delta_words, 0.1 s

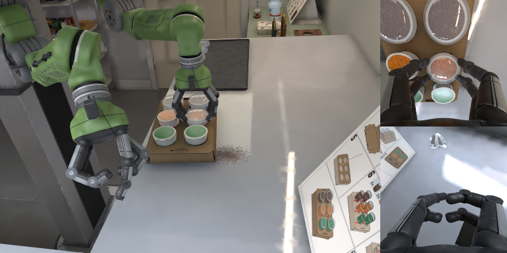R -150 363 360, 25 71 -66, -94 0 -34, 0, tips 0 0 147, 18 11 108, -18 11 108, -18 -11 108. L -26 475 753, 1 100 0, 100 -1 -8, 52, tips 20 33 146, 18 -34 145, -18 -33 145, -18 33 146. Base. Camera 545, -5 56 82, 100 9 0

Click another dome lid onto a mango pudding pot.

R right 1 down 1 near 1 tipaway 0t500500500i500500500m500500500r500500500 L left 1 down 15 away 2 tipaway 0 close 15t499477493i501535488m501535488r501467489 B500500500
